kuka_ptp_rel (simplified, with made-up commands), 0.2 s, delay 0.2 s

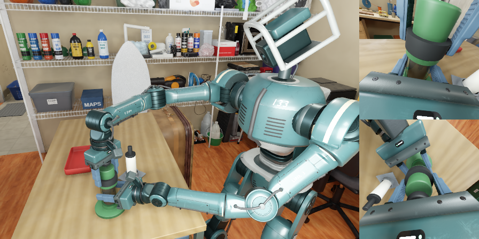R joints 85 27 -80 60 -98 94 -83, 599 -215 136, 1 -1 -100, 90 43 0, 65. L joints 47 -11 -60 49 -139 7 -6, 607 -224 72, 62 -76 -19, -78 -63 0, 55. Torso joints 432. Base. Camera 745 405 628, -53 -74 -42, -82 57 2

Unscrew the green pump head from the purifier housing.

R: PTP_REL {A1 0.29, A2 0.06, A3 -0.60, A4 0.02, A5 0.57, A6 -0.35, A7 -22.34}
R: GRIP(55.3)
L: PTP_REL {A1 0.06, A2 -0.14, A3 0.17, A4 -0.14, A5 -0.10, A6 0.38, A7 0.06}
L: GRIP(45.2)
